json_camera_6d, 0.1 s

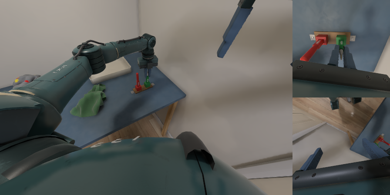R 202 -75 185, 0 64 77, -94 -26 22, 110. L 8 -146 683, -1 64 77, 95 -22 20, 13. Base. Head 20 50. Camera 533, 0 -64 -77
{"right": {"position": [0.202, -0.075, 0.185], "rotation": [-0.343, 0.719, -0.604, -0.939, -0.265, 0.219], "gripper": 0.110}, "left": {"position": [0.008, -0.146, 0.683], "rotation": [-0.300, -0.734, 0.610, 0.954, -0.223, 0.200], "gripper": 0.013}, "base": [0.000, 0.000, 0.000], "head": [0.350, 0.872]}

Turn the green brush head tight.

{"right": {"position": [0.202, -0.075, 0.185], "rotation": [-0.343, 0.719, -0.604, -0.939, -0.265, 0.219], "gripper": 0.110}, "left": {"position": [0.008, -0.146, 0.683], "rotation": [0.200, -0.748, 0.633, 0.980, 0.160, -0.121], "gripper": 0.006}, "base": [0.000, 0.000, 0.000], "head": [0.348, 0.871]}
